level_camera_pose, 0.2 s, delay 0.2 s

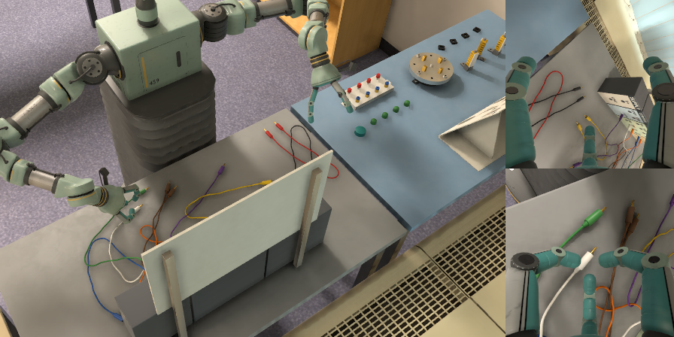R -333 1432 948, 43 82 38, 88 -29 -38, 27, tips 0 -21 133, 19 10 133, -19 11 133. L 304 1218 1173, 35 67 -65, 33 -74 -59, 142, tips 0 82 147, 71 -41 147, -71 -41 147. Base. Camera 2317, 3 79 61, 100 -3 0
R417858487543582538588471462027t500500500i500500500m500500500 L576804543535567435533426441142t500500500i500500500m500500500 B500500500

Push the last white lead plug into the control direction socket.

R420864487537582543592472474026i499500500 L576805543
